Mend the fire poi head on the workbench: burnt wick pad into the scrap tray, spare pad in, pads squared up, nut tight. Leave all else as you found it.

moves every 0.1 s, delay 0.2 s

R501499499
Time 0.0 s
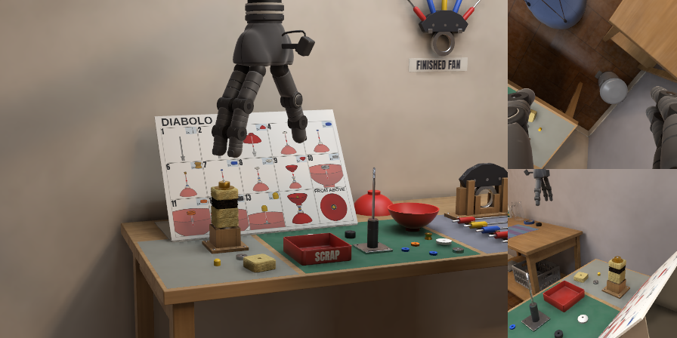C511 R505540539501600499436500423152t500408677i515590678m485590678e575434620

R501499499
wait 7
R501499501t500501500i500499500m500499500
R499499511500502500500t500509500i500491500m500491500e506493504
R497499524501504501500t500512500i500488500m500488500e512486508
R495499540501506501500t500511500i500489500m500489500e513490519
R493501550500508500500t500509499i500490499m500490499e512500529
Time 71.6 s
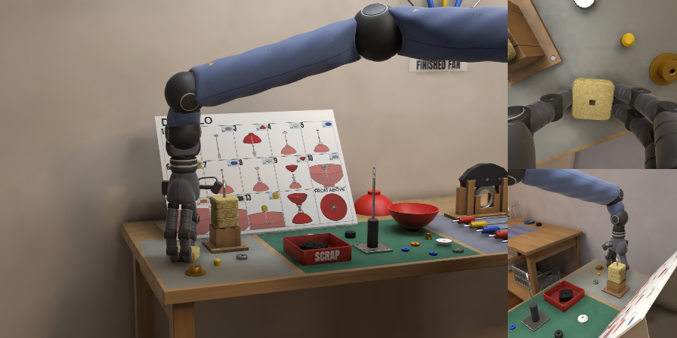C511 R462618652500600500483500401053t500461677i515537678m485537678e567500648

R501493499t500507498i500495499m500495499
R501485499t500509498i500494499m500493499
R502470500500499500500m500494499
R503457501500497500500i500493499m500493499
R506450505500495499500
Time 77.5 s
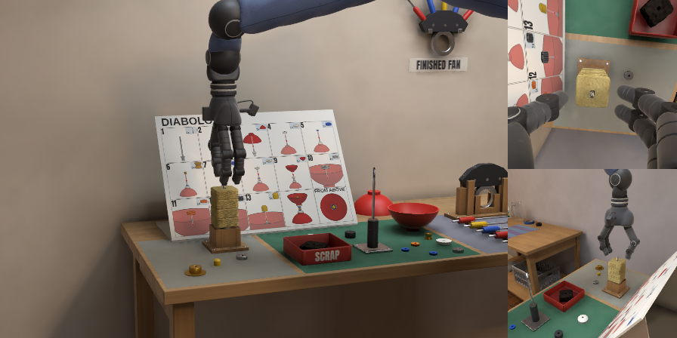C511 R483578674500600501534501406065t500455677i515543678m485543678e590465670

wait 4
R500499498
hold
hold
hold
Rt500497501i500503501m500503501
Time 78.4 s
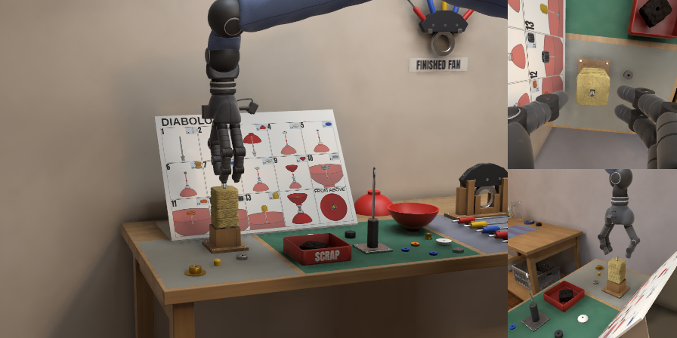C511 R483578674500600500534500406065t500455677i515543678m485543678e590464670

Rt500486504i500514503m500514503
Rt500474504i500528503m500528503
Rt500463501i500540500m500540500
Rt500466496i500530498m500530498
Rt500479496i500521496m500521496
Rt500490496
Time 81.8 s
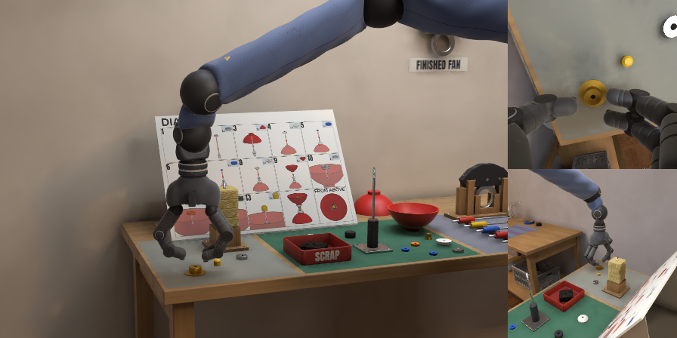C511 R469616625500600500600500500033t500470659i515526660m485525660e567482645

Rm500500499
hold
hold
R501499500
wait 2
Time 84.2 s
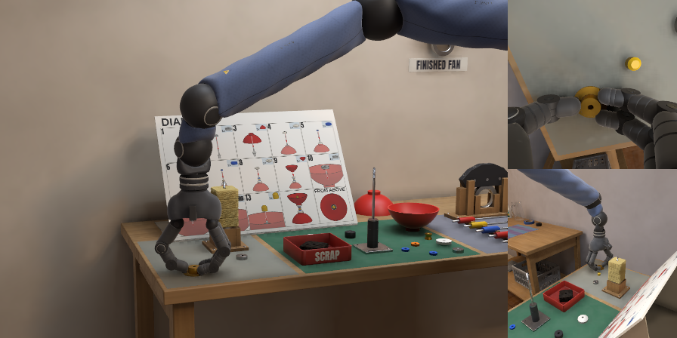C511 R469623625500600500600500500018t500475658i515516660m485515660e567489646

R502470502500495500500i500498499m500498499
R503456506500489499500t500503499i500497499
R506449513500483499500
R509450520500478500500m500497498
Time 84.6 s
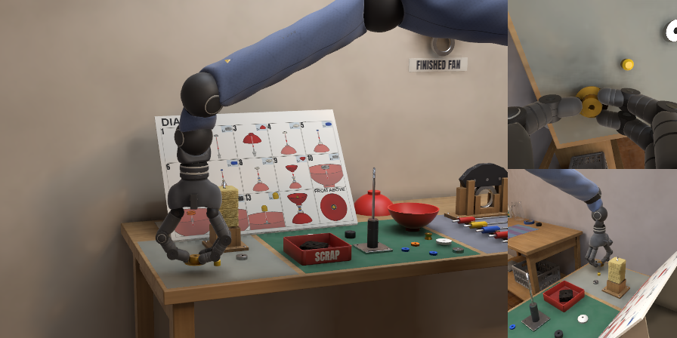C511 R470615626500600500600500505018t500476658i515516660m485516660e568485646

R512452529500474500500t500504498i500496498
R514456535500471499500e517468511
R516461538500470499500e518474514
R517465540500468499500e519481518
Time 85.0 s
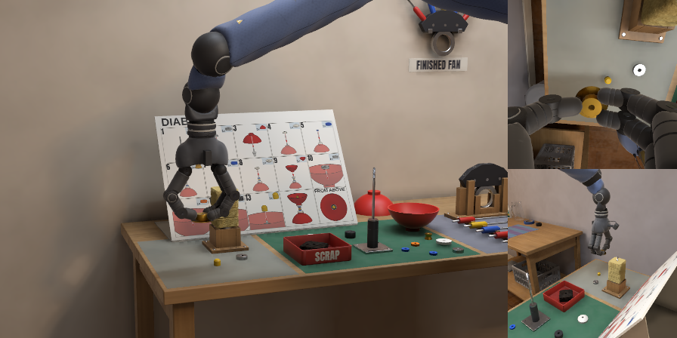C511 R474594636500600500592500539017t500476658i515515660m485516660e575466650

R518467542500466499500e520485519
R519471544500465499500e520491521
R519477546500463499500e518489516
R519485545500461499500e515487511
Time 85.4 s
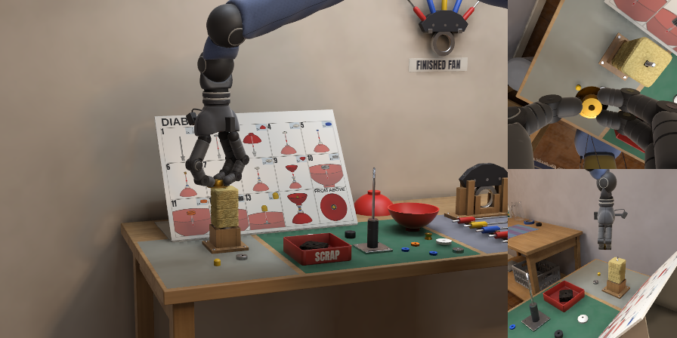C511 R481580654500600500563500577017t500476658i515515660m485516660e585456659

R516495538501463499500e511498512
R512506527501468499500e505507510
R506512514500481499500e499510504
R501509503
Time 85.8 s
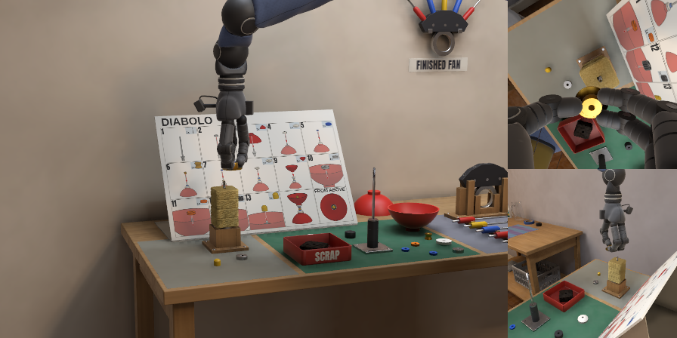C511 R489576671500600500514500599017t500476658i515515660m485516660e593450666

R500504498
hold
hold
hold
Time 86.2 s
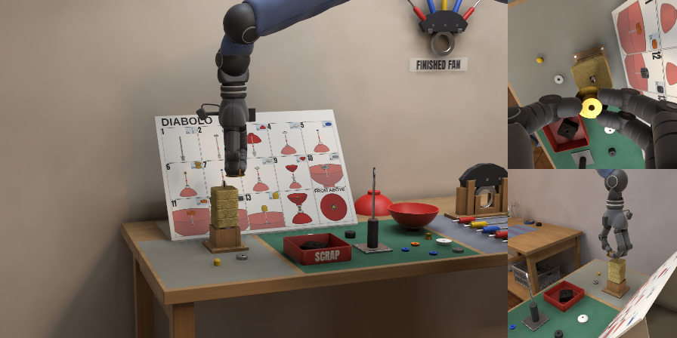C511 R489580674501600499503501600017t500476658i515515660m485516660e593452667

hold
R498499498501500501500
R496499498
R495499499
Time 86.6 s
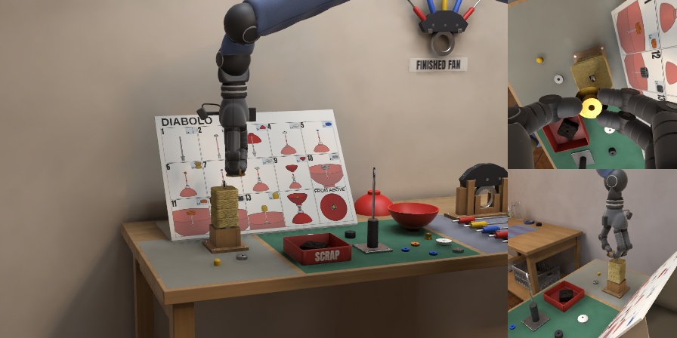C511 R489580674500600500503500600017t500476658i515515660m485516660e594452667

R494500499
R494500498
R495500498
R495499499
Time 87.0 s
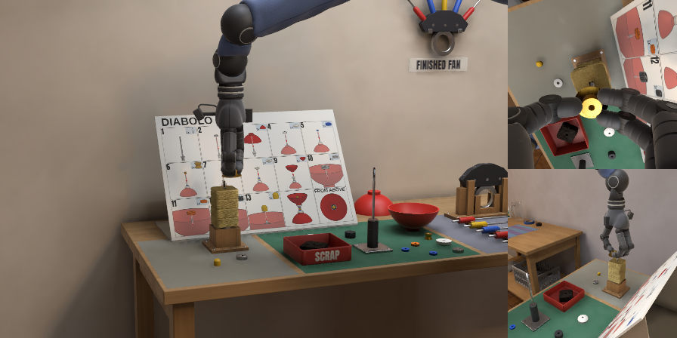C511 R487580674500600500503500600017t500476658i515515660m485516660e592453666

R495499499
R495500499
R495501499
R496501498
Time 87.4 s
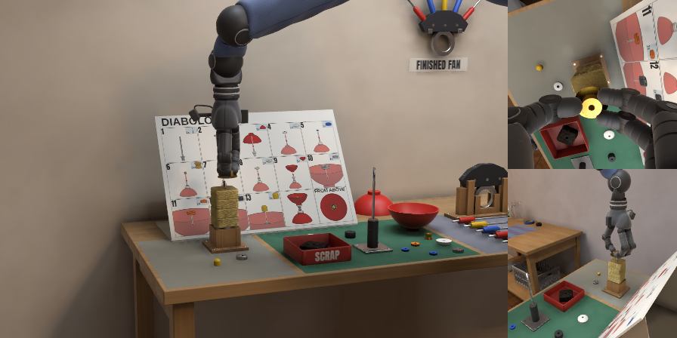C511 R485581674500600500503500600017t500476658i515515660m485516660e590454664

R497501498
R499502498
R500503498t500503500m500496498
R500504499
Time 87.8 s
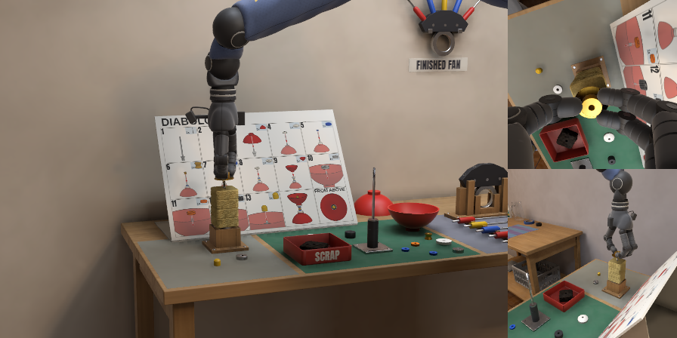C511 R483582674500600500503500600017t500476658i515515660m485516660e588456663

R500503499
R500503499
R501503498
R501503498
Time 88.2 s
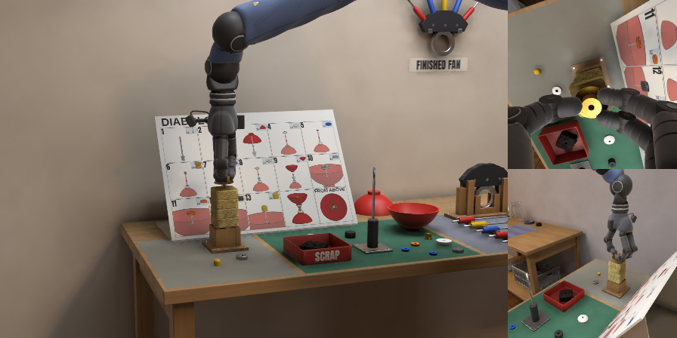C511 R483584674500600500503500600017t500476659i515515660m485516660e588457663

R500503499
R500502499
hold
hold
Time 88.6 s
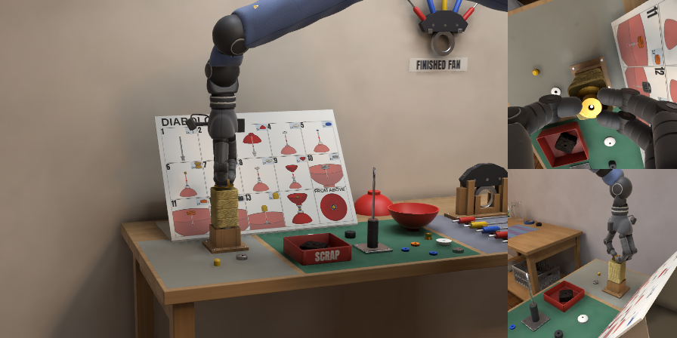C511 R483586674500600500503500600017t500476659i515515660m485516660e587458664

hold
hold
R500499498
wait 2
R500499498500522500500
R500499498500545500500t500505498i500495498m500495497
R501500499500554501500t500507497i500494497m500493497
R501500498500554501500m500493496
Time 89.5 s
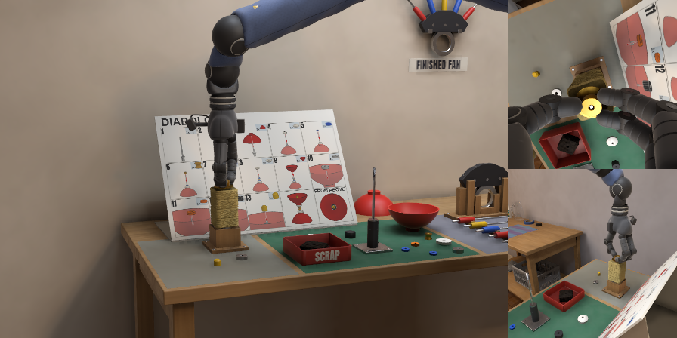C511 R483586674500600500515500599017t500476659i515515660m485516660e588460665

R501500498500554500500t500508497i500493497m500492497
R500499497500554500500
R500499497500554500500
R500500498500553501500
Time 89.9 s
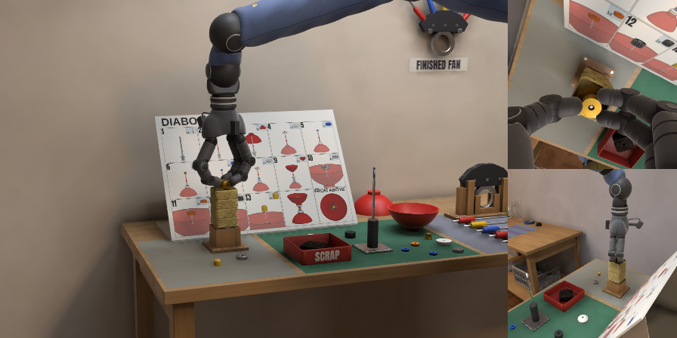C511 R483586674500600500582500558017t500477659i515515660m485516660e589469670

R500500498500552501500
R501500498500553501500
R500500498500551500500e497517501
R500500498500551500500
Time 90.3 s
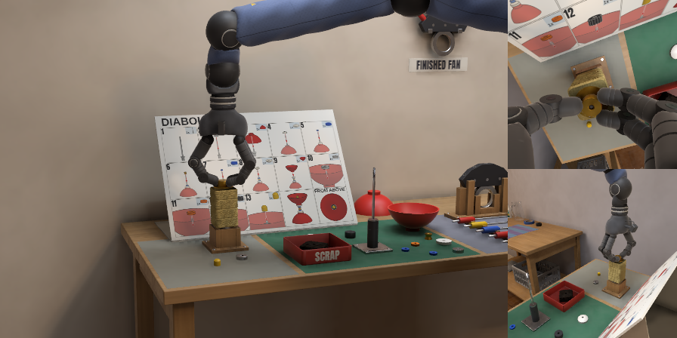C511 R483586674500600500599500483017t500477659i515515660m485516660e590477674

R500499498500551501500
R500499498500550501500
R501499499500550501500
R500499498501550500500
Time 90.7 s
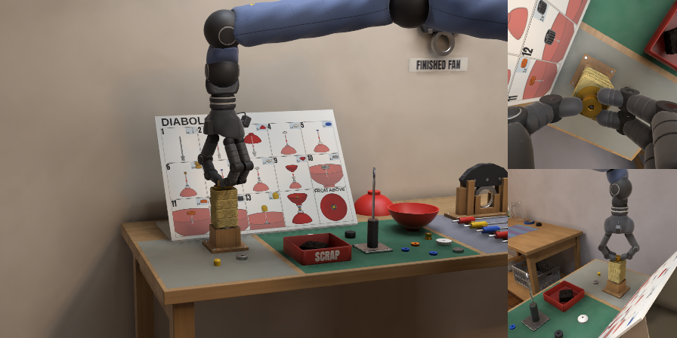C511 R483586674500600500560500420016t500477659i515515660m485516661e590483676

R500499498501550500500e496510497
R500499498500548501500e495505497
R501499499500547501500e497502498
R501499499500548500500e497503497
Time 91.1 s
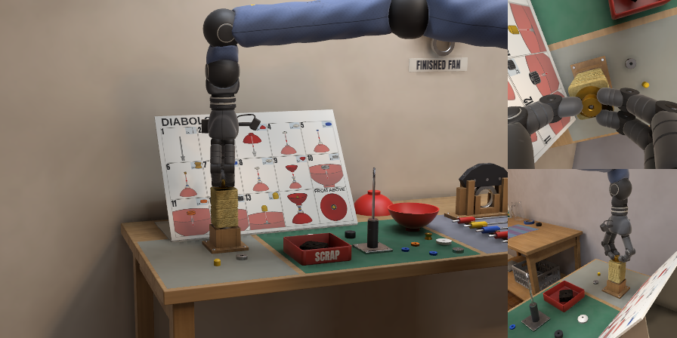C511 R483586674500600500490500401016t500477659i515515661m485516661e590488677

R500499498501547500500e495503495
R500499498501548500500e496504496
R501499498500547501500e497502498
R501499499500547501500e497503498
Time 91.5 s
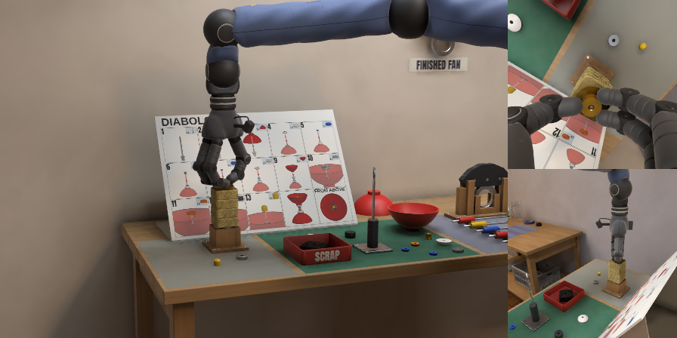C511 R483586674500600500428500431016t500477659i515515661m485516661e590488677

R501499499500547500500e497504497
R501499498500547500500e495504496
R501499498500548500500e495504496
R501499498501547500500e496503496
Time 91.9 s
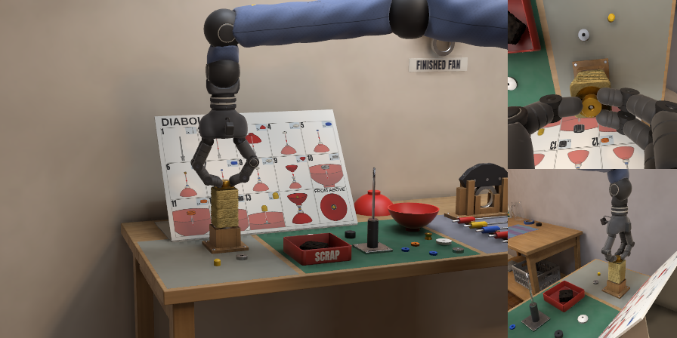C511 R483586674500600500400500493016t500477659i515515661m485516661e590488677

R501499498501547500500e496503496
R501499498500547501500e497503498
R500499498500536500500t500504498i500496499m500496498e497501496
R501499498500517500500t500500499i500499500m500499500e496496495
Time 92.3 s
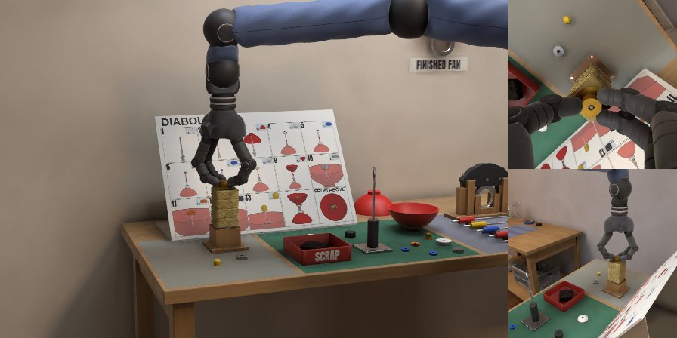C511 R483586674500600501420500559016t500477659i515515661m485516661e590488677

R500499498500492500500t500498500i500502500m500502500
R501498498500468500500t500497500i500503500m500503500
R501498498500453499500t500496500i500504500m500505500e497490494
R500498498500448499500t500496500i500509500m500508500
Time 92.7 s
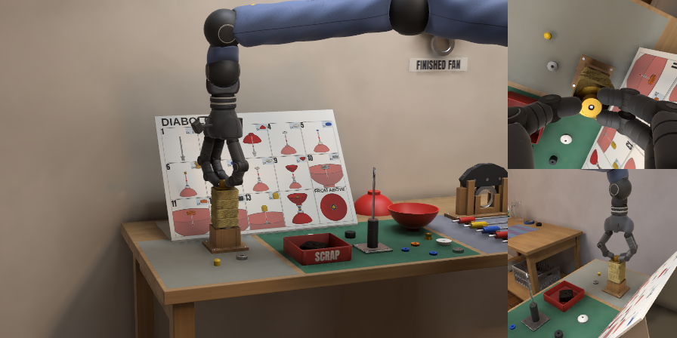C511 R483586674500600500438499578018t500475659i515516661m485516661e590486677

R499497499500448499500t500500499i500509499m500507499
R500498499500448499500i500505499m500504499e496489492
R501498499500448500500t500503500
R501498499500448500500i500499500m500499500e496486492
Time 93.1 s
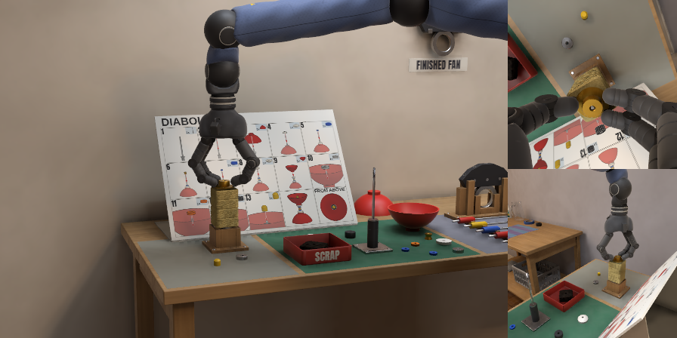C511 R483586674500600500402500518029t500472659i515523661m485524661e589480675

R501499499500448499500
R500498499500447499500
R500499499500446500500e495485489
R500498499500446500500
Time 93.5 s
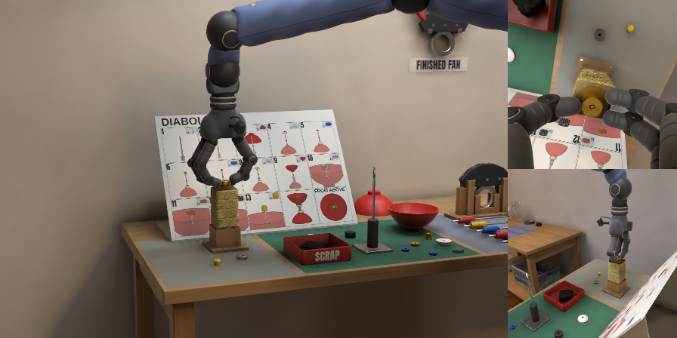C511 R483586674500600500417500444028t500474659i515525660m485524660e589473672

R501498498500446500500
R500498498500446500500
R500498499500446500500e494483485
R500498499501446500500
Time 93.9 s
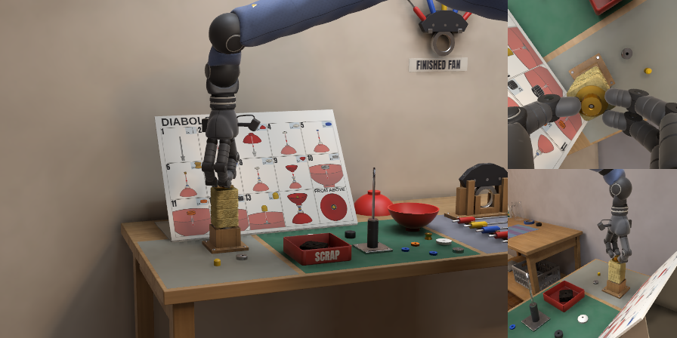C511 R483586674500600500483500401027t500474659i515524660m485524660e589465668

R500498499501446500500
R501499499500446499500
R501498499500447499500
R500498498500448500500e493486481
